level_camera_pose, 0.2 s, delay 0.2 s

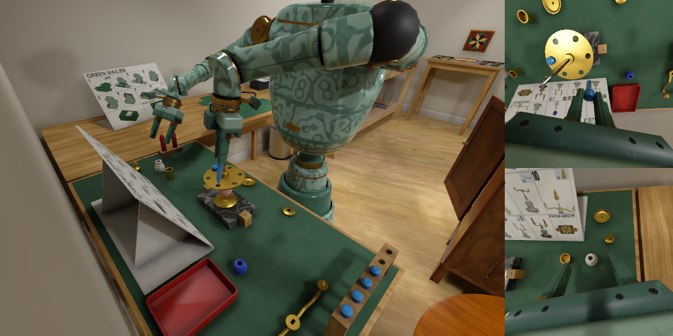R -338 412 832, -32 81 -50, -85 -1 53, 68. L -72 309 531, -13 99 -5, 41 0 -91, 20. Base. Camera 546, 1 54 84, 100 -3 0
R416603458468581450415499553068 L482577383487599495541500409020 B500500500

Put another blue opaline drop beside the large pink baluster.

R416603458468581450415500553068 L471578395498600499548500412000
